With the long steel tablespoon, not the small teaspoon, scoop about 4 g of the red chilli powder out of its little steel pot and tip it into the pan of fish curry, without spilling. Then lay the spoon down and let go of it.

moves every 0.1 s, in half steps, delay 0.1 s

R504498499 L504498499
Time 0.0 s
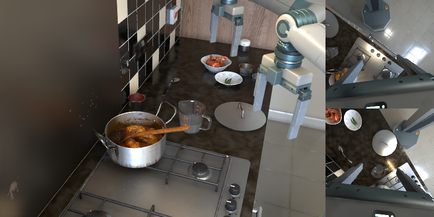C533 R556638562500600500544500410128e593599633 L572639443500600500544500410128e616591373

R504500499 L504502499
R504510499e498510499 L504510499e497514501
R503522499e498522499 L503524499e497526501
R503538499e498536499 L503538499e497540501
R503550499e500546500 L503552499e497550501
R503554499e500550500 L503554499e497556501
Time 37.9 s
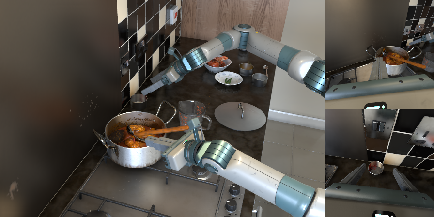C533 R484696589427564524532500595104e594655634 L488671463433534565568495573001e609659380

R536430532 L503484505454524547500
R535436530 L505486506457522543500
R528448523 L505490504467518534500
R520464517 L505492504475514526500
R512478510 L504494501485508514500
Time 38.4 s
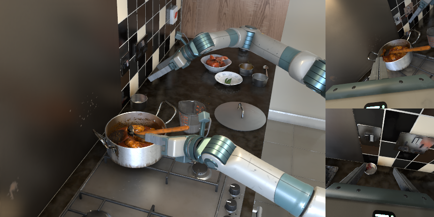C533 R491683596427564524532500595104e600658638 L488668464433534566574539555001e608660382

hold
hold
R504494499
hold
hold
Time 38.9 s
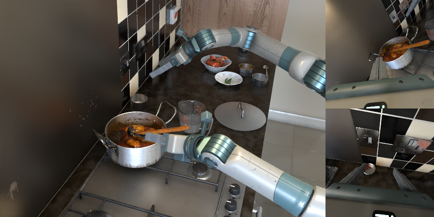C533 R492681597427564524532500595104e601658638 L488668464433534566573547550001e608660382

hold
R503498499
hold
hold
hold
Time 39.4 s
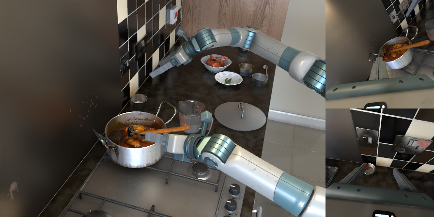C533 R492680597427564525532500595104e601658638 L488668464433534566573547550001e608660382

hold
hold
hold
hold
hold
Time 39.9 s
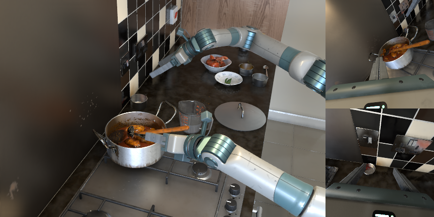C533 R492680597427564525532500595104e601658638 L488668464433534566573547550001e608660382

hold
hold
hold
hold
hold
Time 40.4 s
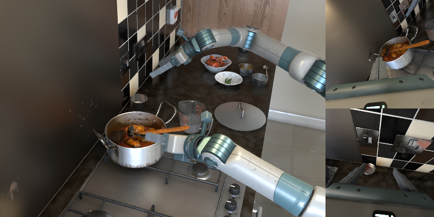C533 R492680597427564525532500595104e601658638 L488668464433534566573547550001e608660382

L510492507506498494500
L519488519515494486500
L537478536530490471500
L552472549542484459500
L564466564553480445500
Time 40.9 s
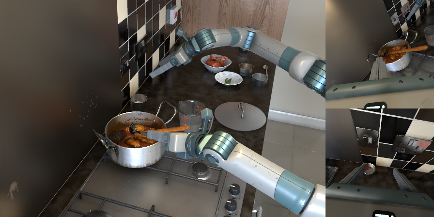C533 R492681597427564525532500595104e601658638 L490667467434535566575537555001e608658381

L574466573557478438500
L581466584558478434500e504430501
L587468592557478432500
L595468600552478428500
L600470608548480427500
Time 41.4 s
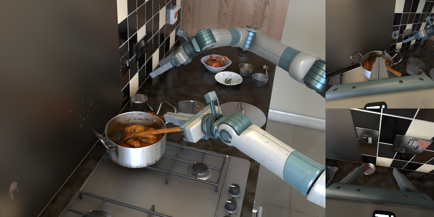C533 R492681597427564525532500595104e601658638 L504660483438535570568481570001e610645380

L607470615546480426500
L608472617544480426500
L610472620544482426500
L610476620544482426500e495430557
L607484615541482427500
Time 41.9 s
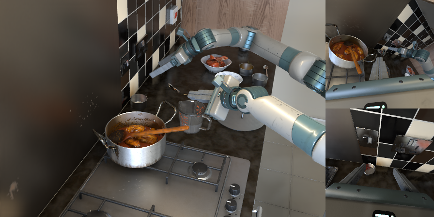C533 R492680597427564525532500595104e601658638 L525655506448541575534430563001e610626387

L602494609537484434500
L590524595531488447500
L574554577523492461500
L559588560514498475500e466558529
L546610548509500484500
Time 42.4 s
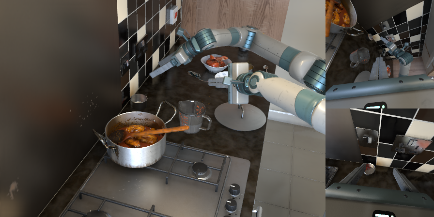C533 R492680597427564525532500595104e601658638 L542655527457543580496411545001e610613399

L538624539505502489500
L534624538e456656514
L536626538503504497500e466654517
L538626541503504497500e475650521
Re500498500 L535626536504504495500e484644524
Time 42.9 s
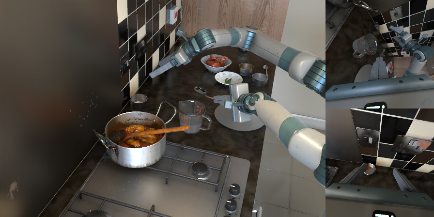C533 R492680597427564525532500595104e601658638 L551681537462543582486410541001e601641401

L534622533e491634529
L527606527503502497500e497610522
L521586521
L513562512
L509544505
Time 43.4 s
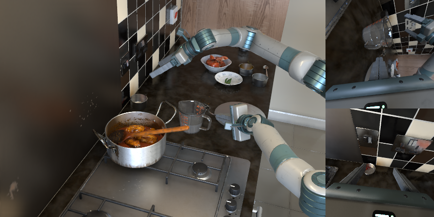C533 R492681597427564524532500595104e601658638 L557705544465542584484409539001e599668405

L506528502
L504518499
hold
hold
hold
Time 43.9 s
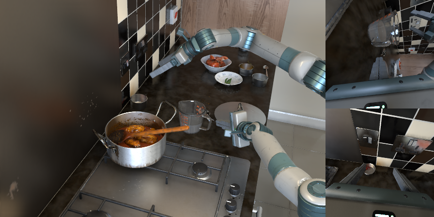C533 R492680597427564525532500595104e601658638 L558712545465542584484409539001e600675406

L503498499
hold
hold
hold
hold
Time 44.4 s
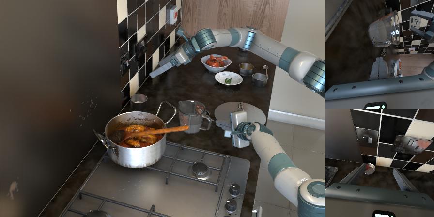C533 R492680597427564525532500595104e601658638 L557712545465542584484409539001e600675406

L503498499500500500510
L503498499500500500507
L503498499500500500511
hold
hold
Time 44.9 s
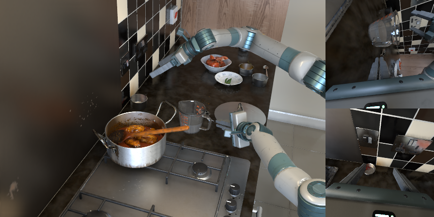C533 R492680597427564525532500595104e601658638 L557712545465542584484409539007e600675406

hold
L504498499500500500514
hold
hold
hold
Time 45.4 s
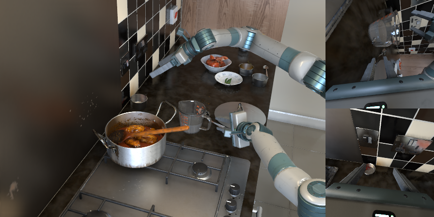C533 R492680597427564525532500595104e601658638 L557712545465542584484409539030e600675406

L503496497500500500511
L504496493
L507498483500500500503
L513498471e508496475
L519496458e512494460
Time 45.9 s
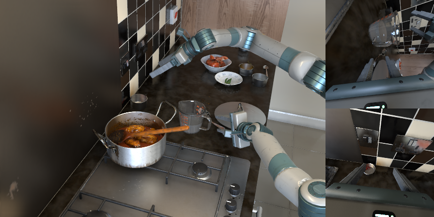C533 R492681597427564525532500595104e601658638 L558712544465542584484409539044e600675405

L524492449e516490448
L525482445500500500506e516484448
L522462448e513464450
L520438456500500500509e509442457
L518414464e506420466
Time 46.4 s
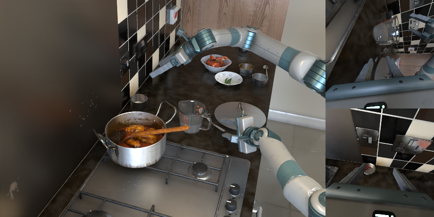C533 R492680597427564525532500595104e601658638 L561710534465542584484409539050e603673395

Re498500499 L516400467500500500508e508402469
L515394471e508392475
L514406475e510402476
L512424483e509420484
L508448488
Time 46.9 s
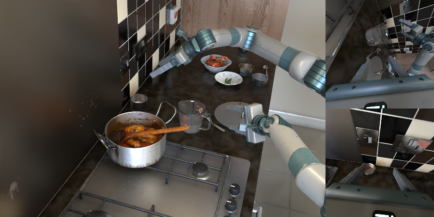C533 R492681597427564525532500595104e601658638 L564691527465542583484409539067e605655388

hold
L503486497500502500503
hold
L503498499
hold
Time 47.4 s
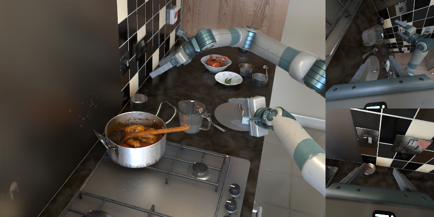C533 R492680597427564525532500595104e601658638 L565685526465543584484410539070e606647387

hold
hold
hold
hold
hold
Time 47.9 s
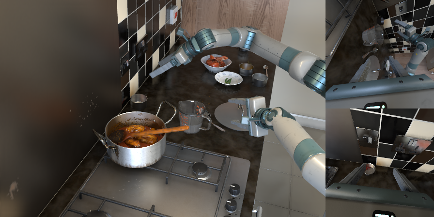C533 R492680597427564525532500595104e601658638 L565685526466543584484410539070e606647387

hold
hold
hold
hold
hold
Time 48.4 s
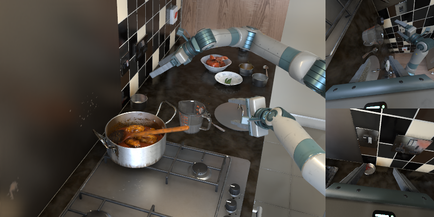C533 R492680597427564525532500595104e601658638 L565685526466543584484410539070e606647387

hold
hold
hold
hold
hold
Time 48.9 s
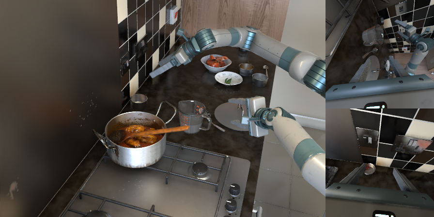C533 R492680597427564525532500595104e601658638 L565685526466543584484410539070e606647387

hold
hold
hold
hold
hold
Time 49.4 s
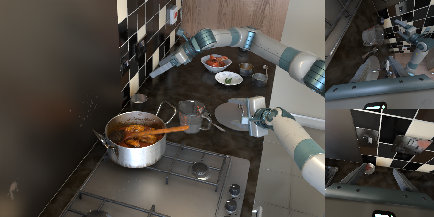C533 R492680597427564525532500595104e601658638 L565685526466543584484410539070e606647387

hold
hold
hold
hold
hold
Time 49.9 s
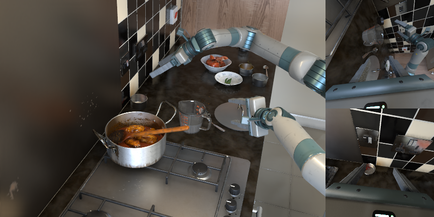C533 R492680597427564525532500595104e601658638 L565685526466543584484410539070e606647387

done
